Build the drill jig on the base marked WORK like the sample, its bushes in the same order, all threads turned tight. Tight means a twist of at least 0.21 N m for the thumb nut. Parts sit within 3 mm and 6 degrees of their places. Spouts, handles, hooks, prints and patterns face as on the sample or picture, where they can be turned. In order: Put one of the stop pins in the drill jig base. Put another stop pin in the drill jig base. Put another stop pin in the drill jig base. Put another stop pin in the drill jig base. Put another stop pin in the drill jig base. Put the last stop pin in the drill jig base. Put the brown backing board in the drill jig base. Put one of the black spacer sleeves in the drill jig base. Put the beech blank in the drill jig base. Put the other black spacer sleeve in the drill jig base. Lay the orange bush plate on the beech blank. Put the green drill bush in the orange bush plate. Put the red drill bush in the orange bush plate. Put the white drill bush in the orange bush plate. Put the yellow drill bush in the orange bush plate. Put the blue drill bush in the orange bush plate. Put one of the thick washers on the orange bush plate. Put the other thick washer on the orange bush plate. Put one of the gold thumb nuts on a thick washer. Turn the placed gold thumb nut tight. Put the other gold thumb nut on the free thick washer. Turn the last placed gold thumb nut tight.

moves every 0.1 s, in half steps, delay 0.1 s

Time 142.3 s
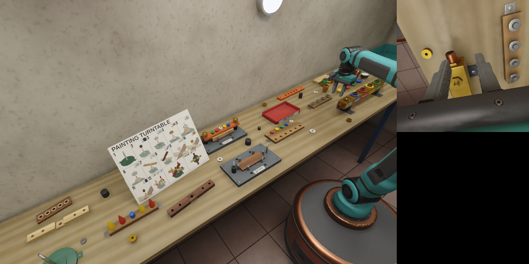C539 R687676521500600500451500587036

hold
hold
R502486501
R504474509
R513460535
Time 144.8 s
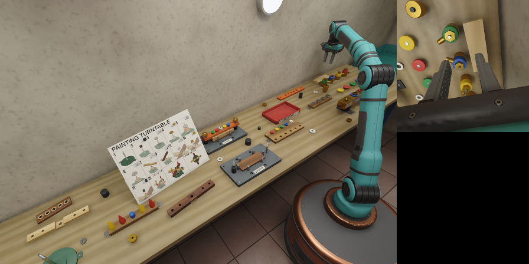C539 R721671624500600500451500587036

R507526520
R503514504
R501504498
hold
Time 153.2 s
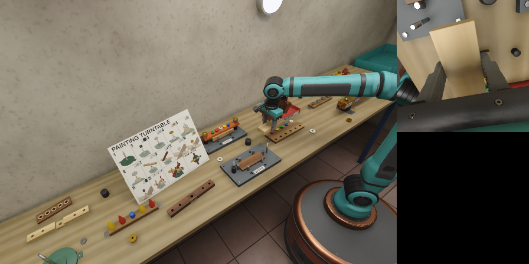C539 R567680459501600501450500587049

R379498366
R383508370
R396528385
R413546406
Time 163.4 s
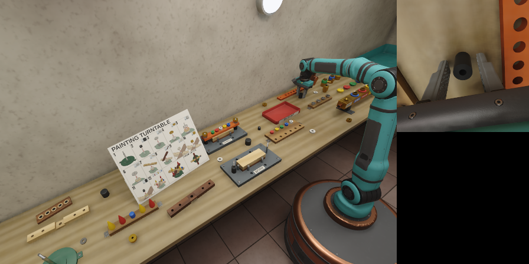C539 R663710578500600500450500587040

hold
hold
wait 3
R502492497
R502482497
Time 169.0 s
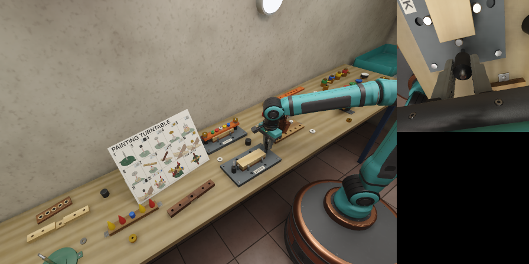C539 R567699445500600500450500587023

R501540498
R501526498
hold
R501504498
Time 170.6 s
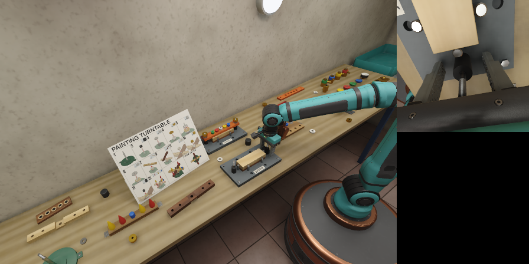C539 R567705445500600500450500587056

R501458498
R502434497
R508412507
R517400526
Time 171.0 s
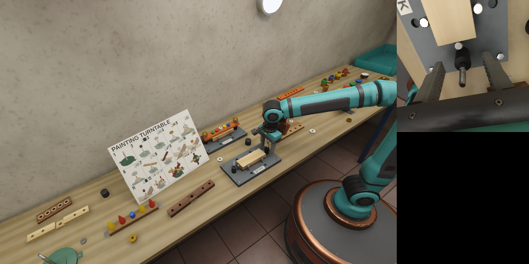C539 R567695445500600500450500587056

R534410557
R550436585
R563464603
R567484612
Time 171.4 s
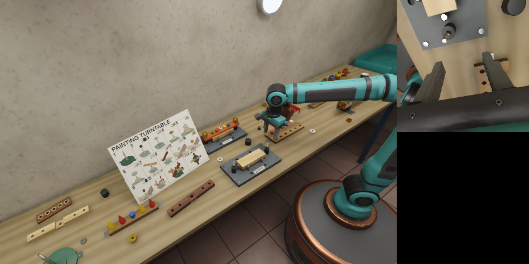C539 R575683458500600499450500587056

R567494615
R567500615
R569502616
R569504616
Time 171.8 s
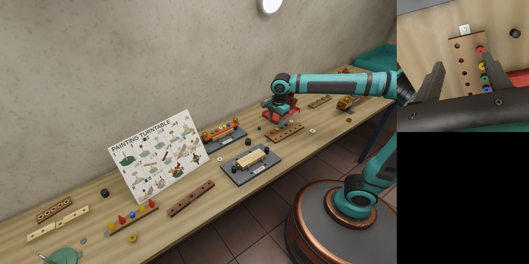C539 R586682478500600499450501587056

R569504616
R569504616
R569504616
R569504616
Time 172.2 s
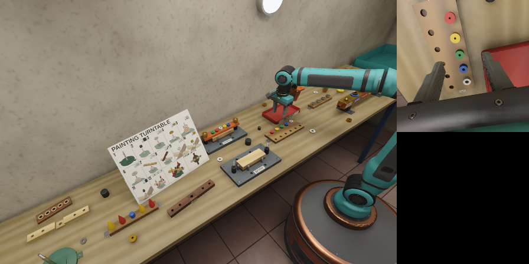C539 R598683499499600499450501587056

R569504616
R569502616
R569504616
R567502615
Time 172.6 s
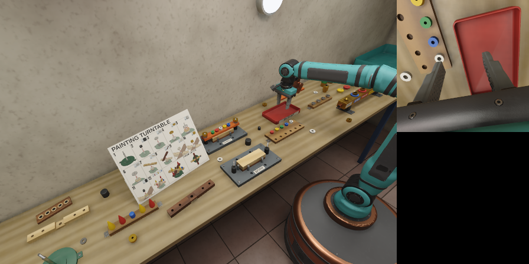C539 R610683520499600499450501587056

R567504615
R569504616
R569504616
R569504616
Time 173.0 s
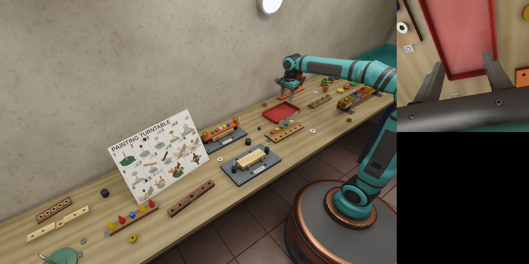C539 R622684540499600499450501587056

R569504616
R569502616
R569502616
R566504617
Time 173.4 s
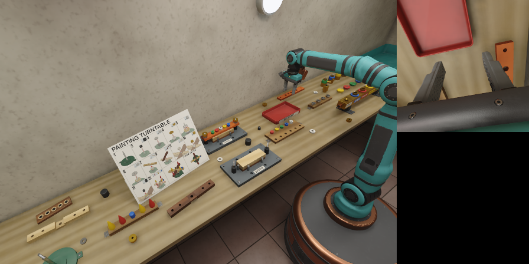C539 R634685561500600499450500587056

R566508617
R567512615
R566522610
R561536602
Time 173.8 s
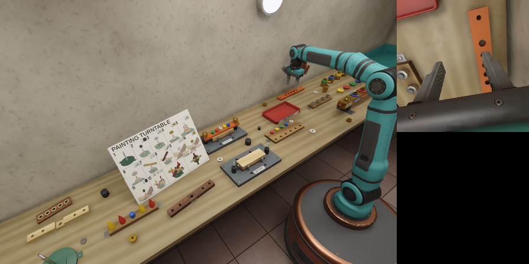C539 R646687582500600499450500587056

R548552581
R532562553
R516558525
R508544507
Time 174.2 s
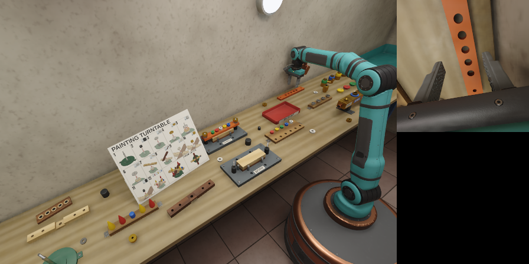C539 R652697594500600499450501587056

R503524499
R502510497
hold
R501498498
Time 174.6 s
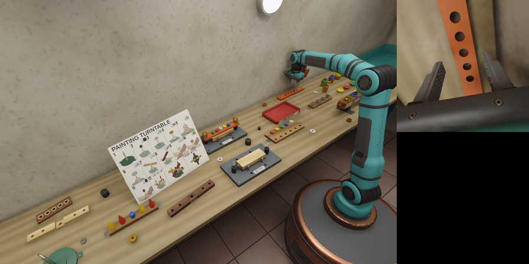C539 R653701594500600500450500587056

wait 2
R499508497
R499520497
R498540499
R500550500
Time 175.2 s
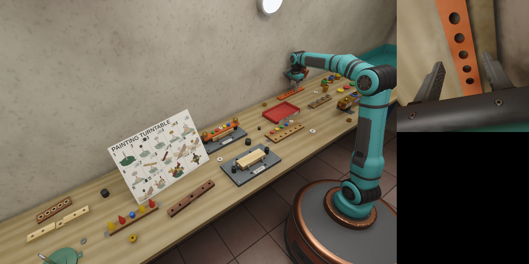C539 R652704594500600500450500587056

R501546498502502501500
R502532497
R502514497
R499504497500500500500
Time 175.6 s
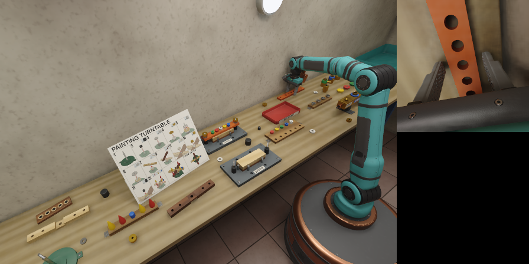C539 R652712594500600500451500587056

hold
hold
hold
R502496497500500500460
R502496497500500500460
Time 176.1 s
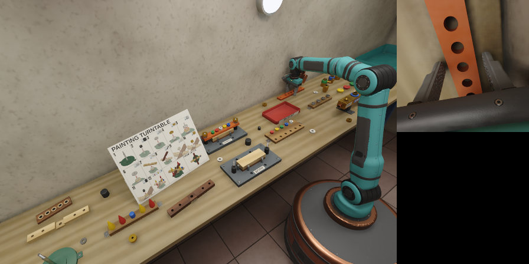C539 R652712594500600500451500587056

R501496498500500500460
R501498498500500500490
R501498498500500500490
R501498498500500500490
R501496498
R501486498
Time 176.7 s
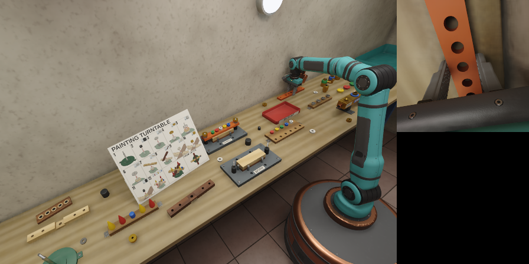C539 R652712594500600500451500587038

R501474498
R502446497
R499422493
R490402478
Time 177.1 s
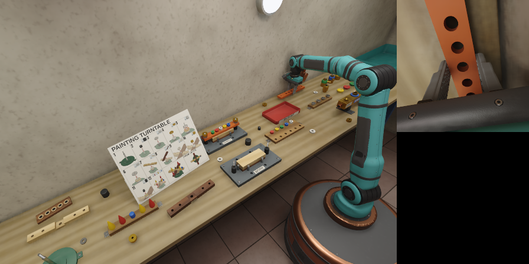C539 R652705594500600500451500587038

R474400457
R454418428
R439442405
R430466392
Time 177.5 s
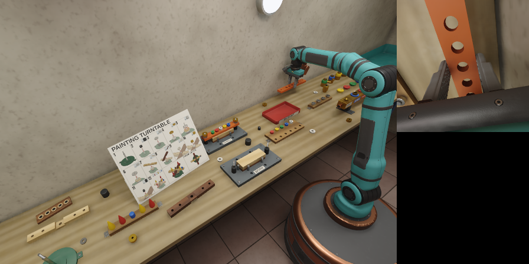C539 R645691584500600500451500587038

R428476388
R428480388
R426482387
R426484387
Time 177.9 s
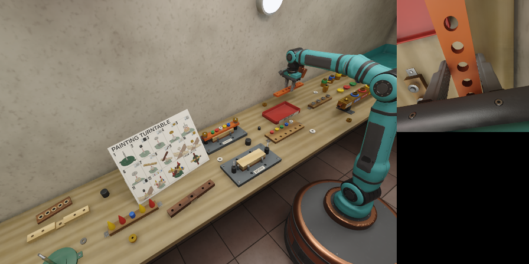C539 R632687564500600500451500587038

R426484387
R426484387
R426484387
R426484387
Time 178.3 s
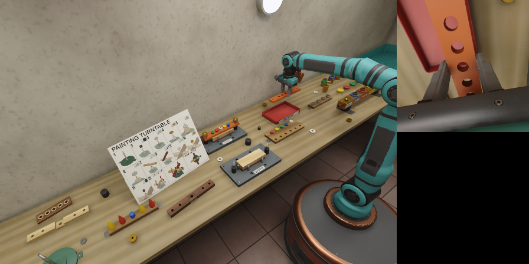C539 R619685545500600500451500587038

R427484385
R426484387
R426486387
R426486387
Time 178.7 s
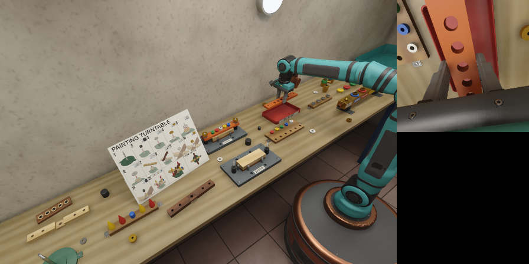C539 R606683525500600500451500587038

R426484387
R426484387
R426484387
R426484387
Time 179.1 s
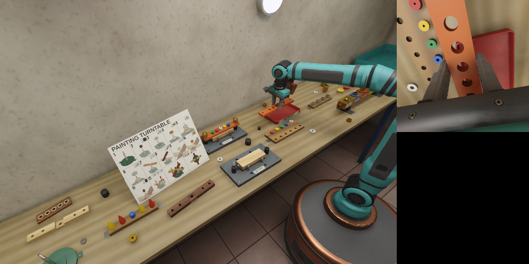C539 R593681506500600500451500587038

R426484387
R424486386
R424486386
R424484386
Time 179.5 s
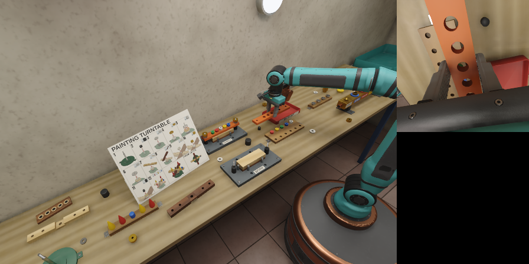C539 R580679486500600500451500587038

R426484387
R426484387
R426486387
R424486386
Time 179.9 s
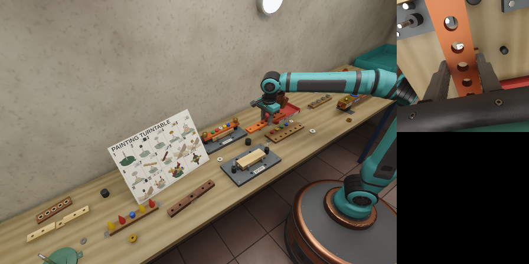C539 R566676464500600500451500587038

R425486384
R425488384
R426492387
R427504390
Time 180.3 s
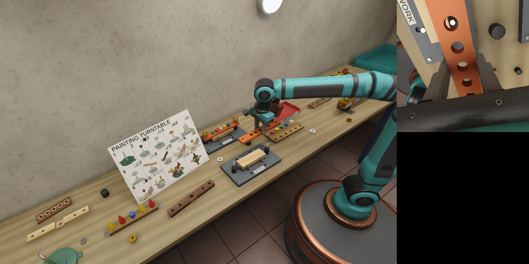C539 R553675444500600500451500587038

R433516400
R448534422
R467546449
R484544475
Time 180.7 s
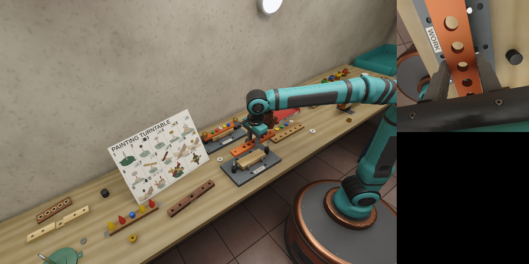C539 R544680432500600500451500587038

R494534490500498500500
R499516497
hold
hold
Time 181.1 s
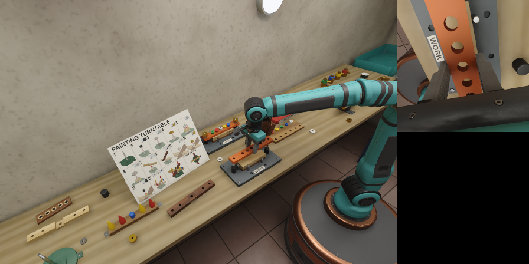C539 R543685431500600500450500587038

hold
hold
hold
R502496501
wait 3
R503502499
R504508500
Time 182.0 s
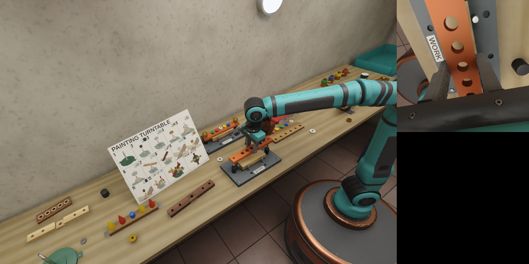C539 R543685431500600500450500587038

R504516500
R503522499
R501528498
R501534498
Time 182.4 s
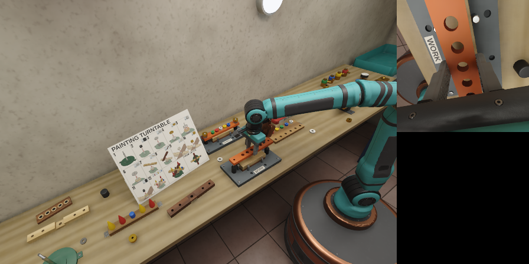C539 R544689432500600500450500587038

R501538498
R503538499
R501530498
R503520499
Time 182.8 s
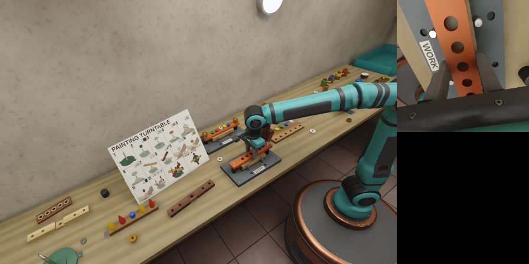C539 R544697432500600500450500587038

R501510498
hold
hold
R501502498500502500512
hold
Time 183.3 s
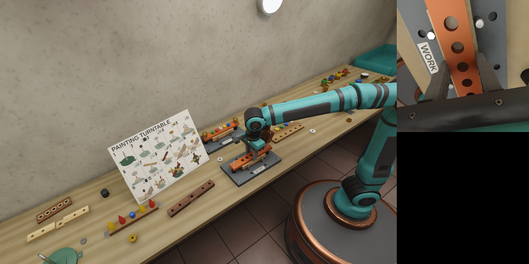C539 R544698431500600500450500587039

hold
hold
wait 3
R501488498
R503474502
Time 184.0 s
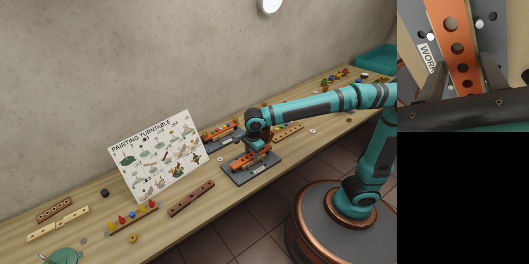C539 R544698431500600500451500587050

R512450511
R526436524
R550438549
R571452573
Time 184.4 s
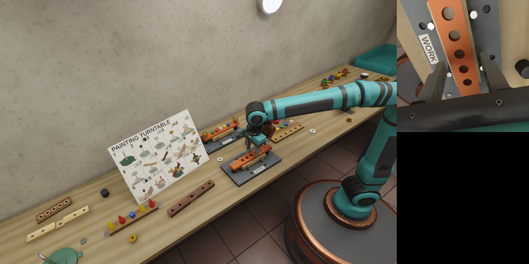C539 R547689435500600500451500587050

R588472592
R593484596
R594494597
R593496596
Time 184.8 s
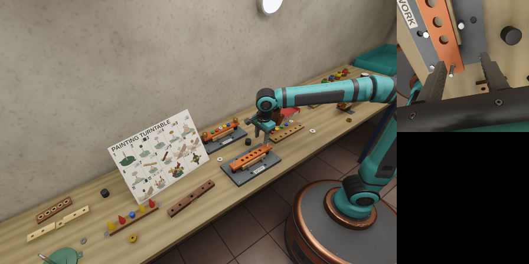C539 R563685452500600499451500587050

R594498597
R593498596
R594500597503498499500
R593500596
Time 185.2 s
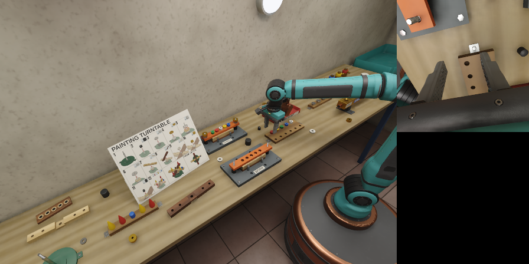C539 R579685469500600499450500587050

R594504597
R593512595
R587528590
R577544579
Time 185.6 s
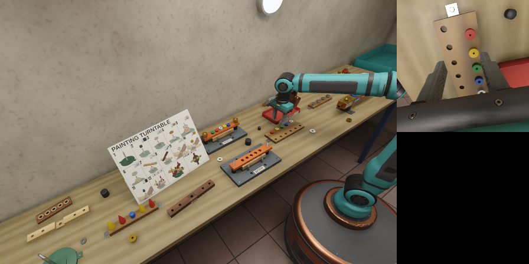C539 R595687486499600500450500587050

R555558557
R534562533
R515554513
R505538503
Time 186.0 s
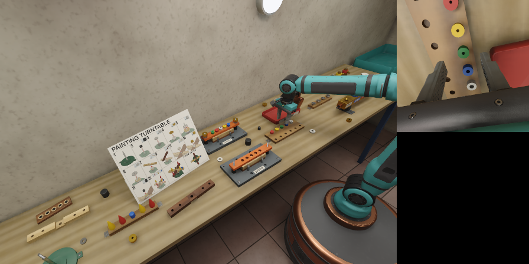C539 R603697494500600500450500587050

R503518499
hold
hold
hold
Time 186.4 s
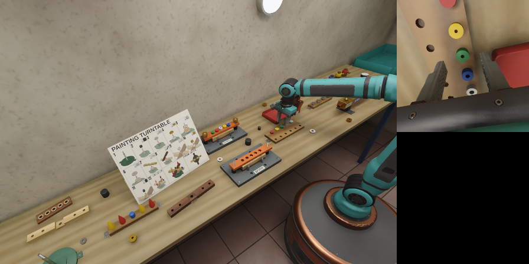C539 R603700494500600500450500587050

hold
R499498497500500500485
hold
hold
R501498498
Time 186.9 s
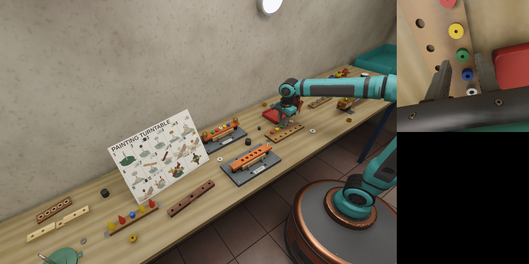C539 R603700494500600500450500587035

R501502498
R503508499
R504520498
R502530497
R502534497
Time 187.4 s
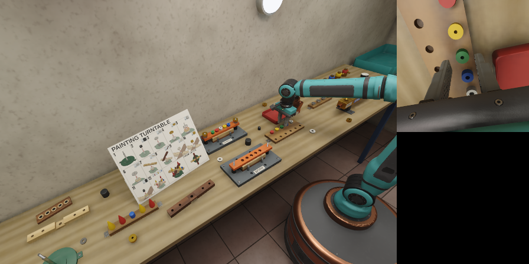C539 R603702494500600500450500587035

R501528498
R501516498
hold
hold
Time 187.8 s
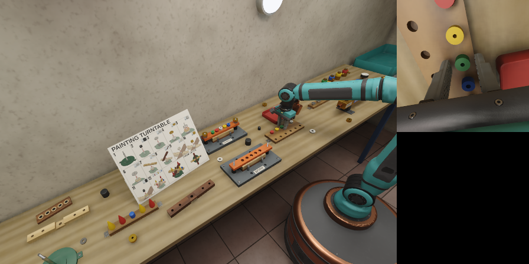C539 R603707494500600500450500587035

hold
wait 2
R501498498500500500465
hold
hold
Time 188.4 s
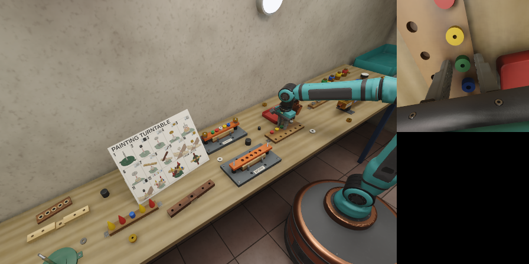C539 R603707494500600500450500587020

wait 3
R502492497
R502482497
R502462497
R501438498
